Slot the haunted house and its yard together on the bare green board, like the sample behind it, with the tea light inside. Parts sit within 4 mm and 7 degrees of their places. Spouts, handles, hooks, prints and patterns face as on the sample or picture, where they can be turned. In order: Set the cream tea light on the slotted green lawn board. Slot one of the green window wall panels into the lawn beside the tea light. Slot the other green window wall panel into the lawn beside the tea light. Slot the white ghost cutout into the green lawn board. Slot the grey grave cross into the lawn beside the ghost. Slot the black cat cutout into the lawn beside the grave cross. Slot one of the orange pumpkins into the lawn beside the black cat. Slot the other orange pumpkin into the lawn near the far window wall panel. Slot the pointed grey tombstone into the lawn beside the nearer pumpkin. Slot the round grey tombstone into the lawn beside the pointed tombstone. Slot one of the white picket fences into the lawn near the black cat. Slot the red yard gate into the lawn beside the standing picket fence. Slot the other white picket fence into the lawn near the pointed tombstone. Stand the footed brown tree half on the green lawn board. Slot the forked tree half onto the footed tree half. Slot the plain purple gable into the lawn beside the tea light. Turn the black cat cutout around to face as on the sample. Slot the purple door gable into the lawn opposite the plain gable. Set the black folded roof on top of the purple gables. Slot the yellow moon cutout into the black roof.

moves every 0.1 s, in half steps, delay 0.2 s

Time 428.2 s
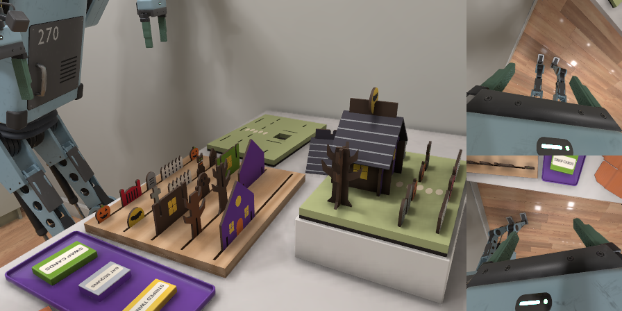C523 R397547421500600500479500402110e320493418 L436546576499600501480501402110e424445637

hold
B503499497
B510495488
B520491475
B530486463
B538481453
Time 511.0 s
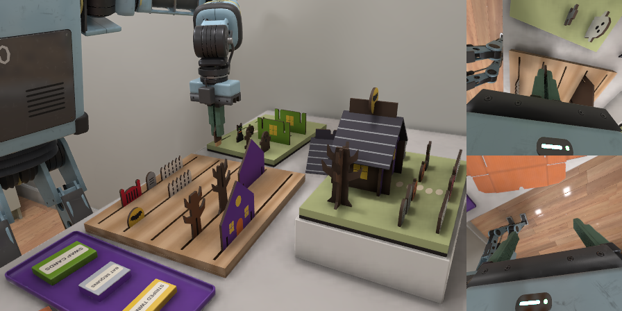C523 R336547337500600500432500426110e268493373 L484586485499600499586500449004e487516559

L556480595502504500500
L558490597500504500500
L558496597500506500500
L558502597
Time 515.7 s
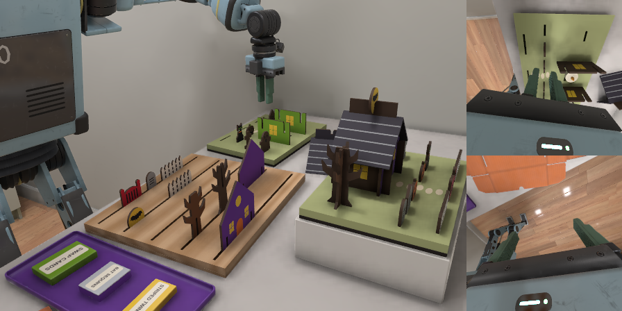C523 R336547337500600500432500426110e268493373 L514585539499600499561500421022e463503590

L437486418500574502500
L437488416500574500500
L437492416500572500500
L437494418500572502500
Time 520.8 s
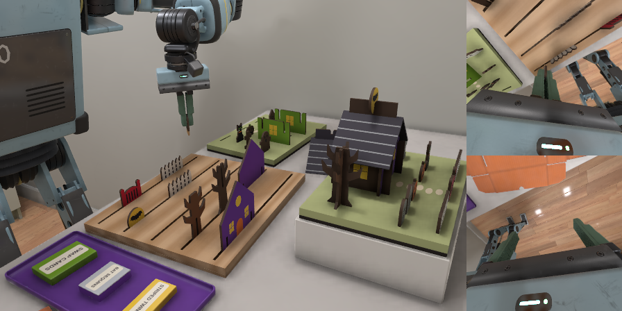C523 R336547337500600500432500426110e268493373 L468577479500600500404500471004e491514549

L567490586500428500500
L567494586502428500500
L567496586502430500500
L567498588500430500500
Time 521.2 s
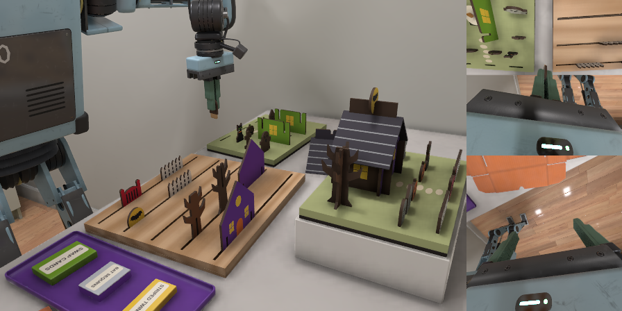C523 R336547337500600500432500426110e268493373 L483575498499600500434499425004e480509572

L567500588500428498500
L565504586502428498500e459490542
L565506586500430500500e464498530
L565508586500430500500
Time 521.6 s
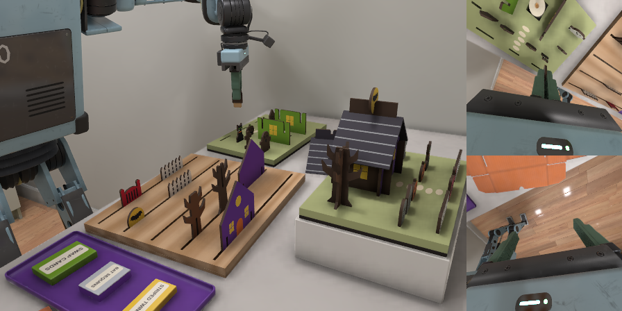C523 R336547337500600500432500426110e268493373 L497575517499600500483500401004e469504586

L565512586500430500500
L565518586500430500500
L563524584500430500500
L562530579502434500500
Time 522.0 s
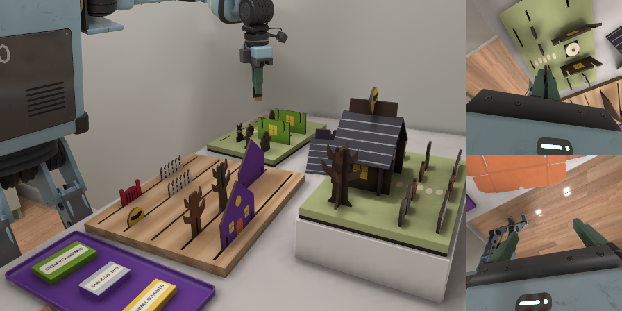C523 R336547337500600500432500426110e268493373 L512577536498600499537500407004e462503591

L553540568502444498500
L540546553500456498500
L523548533500474498500
L511544513500490498500
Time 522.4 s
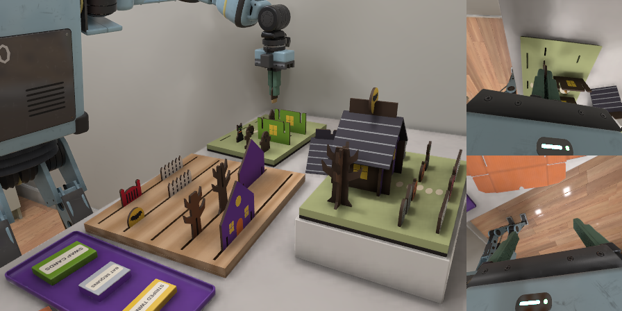C523 R336547337500600500432500426110e268493373 L524585552499600499575501434004e463503591

L502536502
L500528498500500500500
L500522500
L500514500
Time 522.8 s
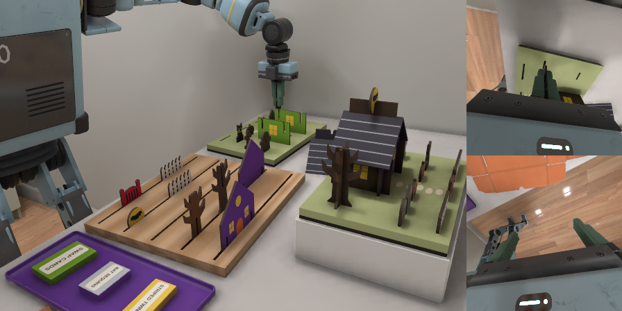C523 R336547337500600500432500426110e268493373 L527594555499600499580500441004e465505588

L500506500
hold
hold
hold
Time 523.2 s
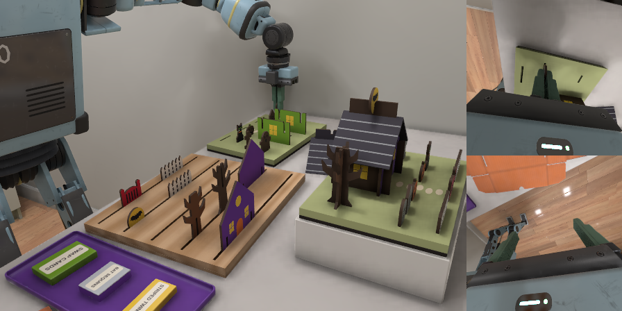C523 R336547337500600500432500426110e268493373 L527596555499600499580500441004e467505587

hold
L500510498
L500518498
L500520500
L500520500
L500520500
